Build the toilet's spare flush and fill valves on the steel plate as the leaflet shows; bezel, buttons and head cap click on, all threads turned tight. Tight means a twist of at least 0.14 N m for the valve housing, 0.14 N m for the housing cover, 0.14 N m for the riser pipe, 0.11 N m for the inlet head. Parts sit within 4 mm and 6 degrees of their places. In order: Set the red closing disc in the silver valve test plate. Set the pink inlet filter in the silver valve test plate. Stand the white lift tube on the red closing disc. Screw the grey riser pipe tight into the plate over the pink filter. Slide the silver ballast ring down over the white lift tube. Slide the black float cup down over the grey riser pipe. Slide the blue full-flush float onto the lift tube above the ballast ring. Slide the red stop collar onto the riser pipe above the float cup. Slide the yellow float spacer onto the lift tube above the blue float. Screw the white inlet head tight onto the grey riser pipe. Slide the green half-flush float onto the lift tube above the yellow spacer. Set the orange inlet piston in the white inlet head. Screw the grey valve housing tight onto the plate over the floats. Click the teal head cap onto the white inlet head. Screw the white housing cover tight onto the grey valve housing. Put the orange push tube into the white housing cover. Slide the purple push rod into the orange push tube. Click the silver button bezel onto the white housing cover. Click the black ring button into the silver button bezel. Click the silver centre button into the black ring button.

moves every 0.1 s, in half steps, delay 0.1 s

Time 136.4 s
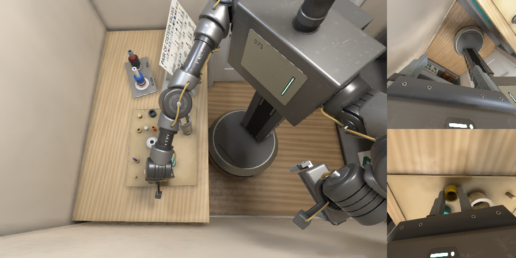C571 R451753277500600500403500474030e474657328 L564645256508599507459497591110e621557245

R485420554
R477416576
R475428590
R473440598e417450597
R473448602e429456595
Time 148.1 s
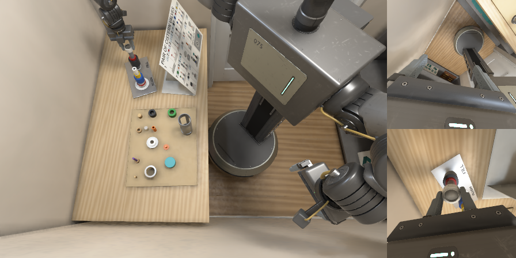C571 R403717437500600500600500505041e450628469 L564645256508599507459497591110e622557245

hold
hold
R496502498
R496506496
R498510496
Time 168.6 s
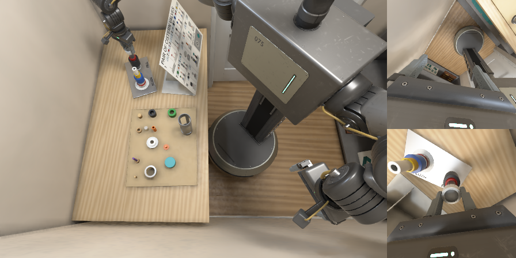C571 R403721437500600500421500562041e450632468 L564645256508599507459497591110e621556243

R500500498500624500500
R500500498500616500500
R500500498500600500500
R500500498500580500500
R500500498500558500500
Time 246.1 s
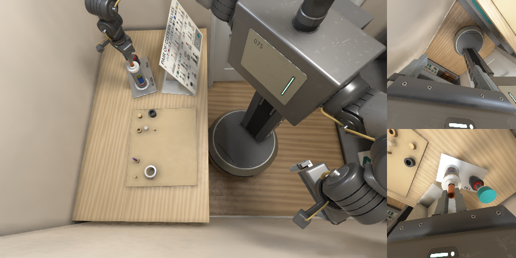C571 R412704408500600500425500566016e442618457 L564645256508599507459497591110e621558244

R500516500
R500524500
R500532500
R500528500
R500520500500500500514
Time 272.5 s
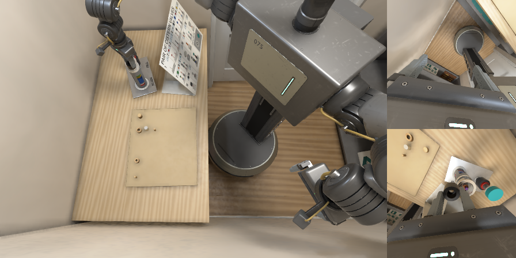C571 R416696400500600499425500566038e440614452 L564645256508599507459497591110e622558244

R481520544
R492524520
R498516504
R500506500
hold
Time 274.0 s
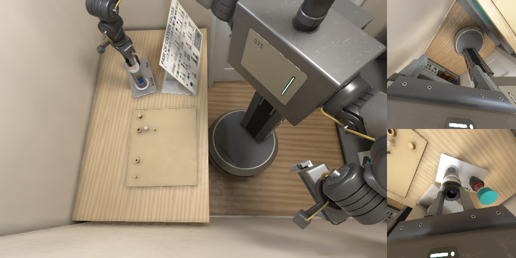C571 R412705408500600500425500566038e442618457 L564645256508599507459497591110e621558244

R500514500
R500516502
hold
hold
R498510502
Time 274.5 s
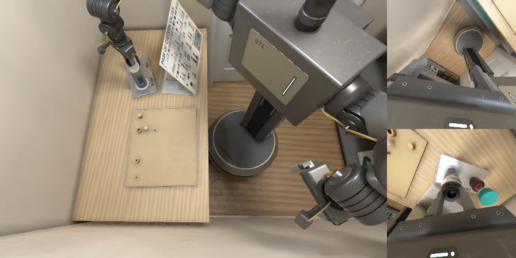C571 R412705408499600500425499566038e442618457 L565645256508599507459497591110e621558244

R500506502
R500502502
R500502502500502500513
hold
R500500500500500500500
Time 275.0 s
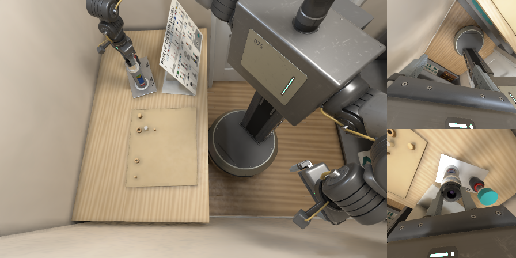C571 R412706408500600500425500566049e442618457 L564645256508599507459497591110e621558244

hold
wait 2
R500486500
R498474494
R492482468
R485500440500500500482e469478440
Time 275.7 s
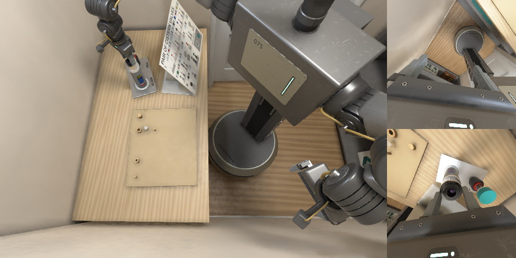C571 R412703408500600500425500566051e442618457 L564645256508599507459497591110e621558244

R483524414500502498500e459484419
R485542400500504500500e455496401
R491554396500504500500e459506401
R499558398500506500500
R509560402498506500500
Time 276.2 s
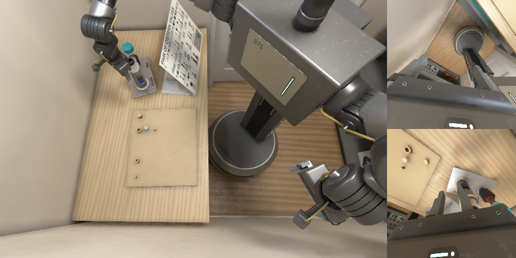C571 R408710386500600500426500568033e432615436 L564645256508599507459497591110e621558244

R515562402498506502500
R521564404498506502500
R527566404500506500500
R533566408500504500500e495542404
R539564413498504500500e499542412
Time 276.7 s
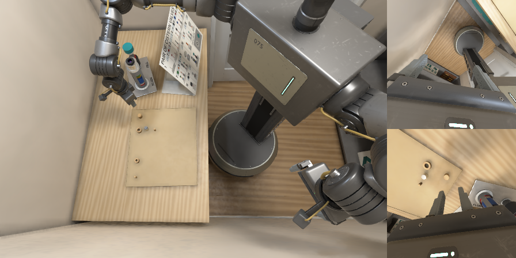C571 R413727360500600501430500572033e426625410 L564645256508599507459497591110e621558244

R543562423498504500500e505544422
R543556433
R533542452
R522528472
R510514488
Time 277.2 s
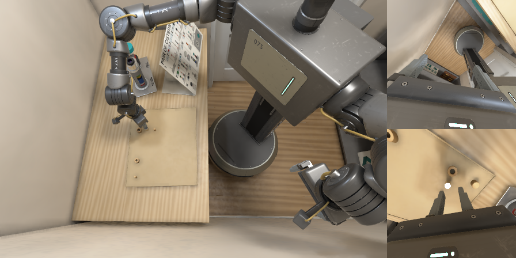C571 R423742341501600500432500573033e428635390 L564645256508599507459497591110e622558244

hold
hold
hold
hold
R500512502500502502500
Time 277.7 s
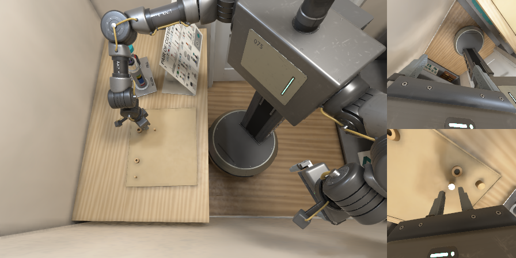C571 R424743340500600500432500573033e428637389 L564645256508599507459497591110e622558244

R498524502
R498536502
R498540500
R500534500
R502522500
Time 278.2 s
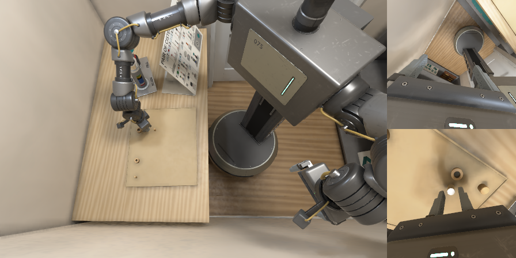C571 R424751340500600500433500574033e429642388 L564645256508599507459497591110e622558244

hold
R500502500
hold
R500500500500500500476
hold
hold
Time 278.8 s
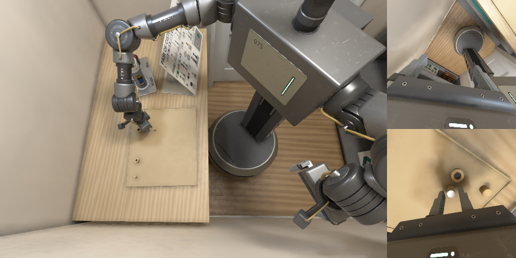C571 R424753340500600500433500574033e429644387 L564645256508599507459497591110e622558244

hold
hold
hold
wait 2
R500482502
R500460504e494466510
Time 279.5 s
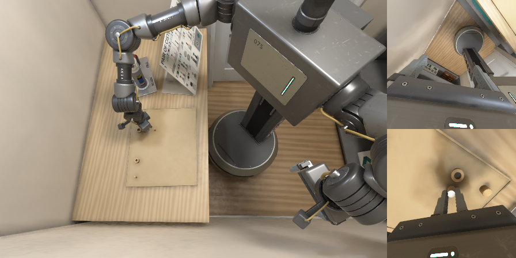C571 R424753340500600500433500574018e429644387 L564645256508599507459497591110e622558244

R498430516e490442528
R496408532
R491400548
R489406560
R487410570
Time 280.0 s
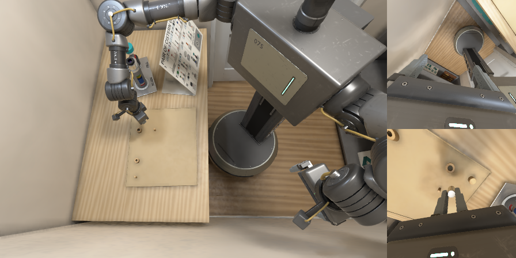C571 R423734346499600500433500574018e427630397 L564645256508599507459497591110e621558243

R487414576e505438584
R487420580
R487424586
R487430588
R485434592
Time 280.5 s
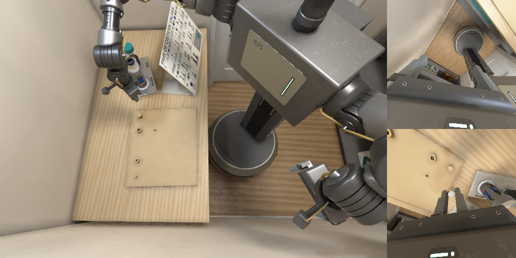C571 R419712366499600500433500574018e428616420 L564645256508599507459497591110e622558244

R485440596
R485444598e533484588
R483450602e537490589
R483460602e539500583
R485480596
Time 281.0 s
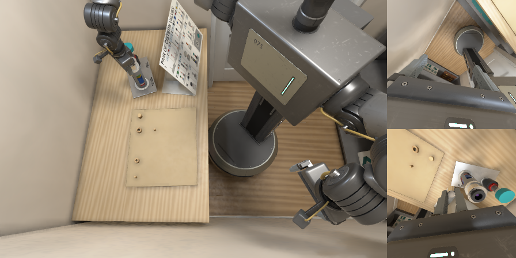C571 R415697391499600499433500574018e436611445 L564645256508599507459497591110e621558244

R487498582
R489514552
R494522524
R498516506
R500506500
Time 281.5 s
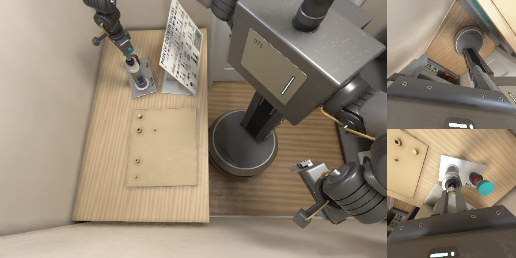C571 R412697408500600500433500574018e443616458 L564645257508599507459497591110e622558244

hold
hold
hold
R498504502
R498510500
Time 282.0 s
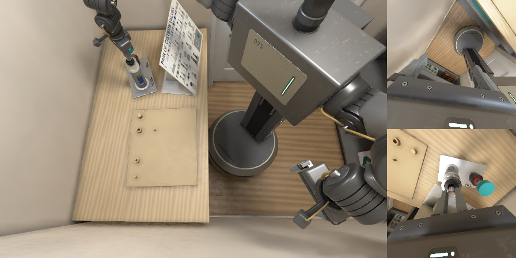C571 R412697408500600500433500574018e443616458 L564645256508599507459497591110e621558244

R500516500
R500518500
R500520502
R500520500
R500516500
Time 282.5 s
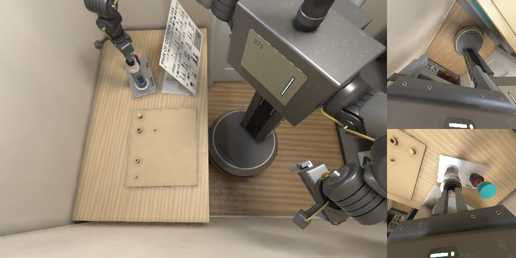C571 R412701408500600500433500574018e442618458 L564645256508599507459497591110e621558244

R500512500
R500514500
R500516502
hold
R498516504500500498500
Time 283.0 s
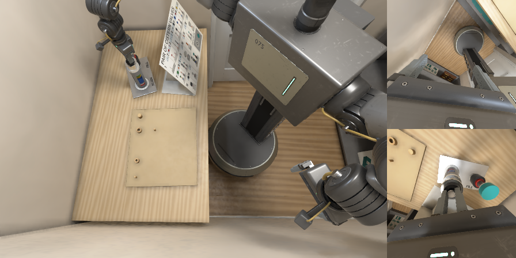C571 R412703408499600500433499574018e442618457 L565645256508599507459497591110e621558244

R498510504
R498506504
R498502504
R500502502500500500513
R500502502
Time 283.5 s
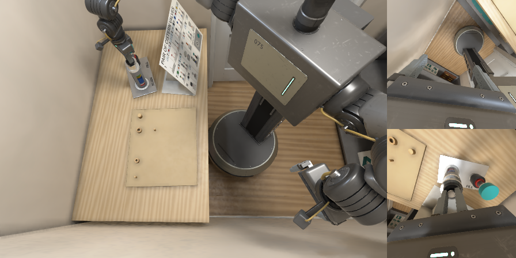C571 R412703408500600500433500574018e442618458 L564645256508599507459497591110e621558244

hold
R500498500
hold
hold
hold
R500484500
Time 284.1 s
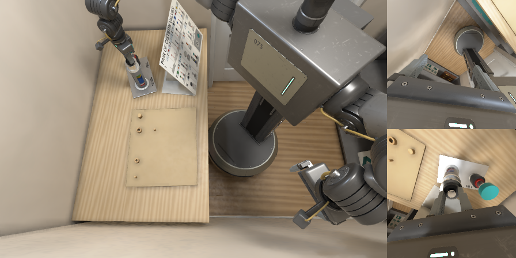C571 R412703408500600500433500574031e442618458 L564645256508599507459497591110e621558244

R502468498500500500540
R508452480500500500540
R515444460500500500540e490464474
R523448434502500500540e481448452
R531458416502500498540e477444440
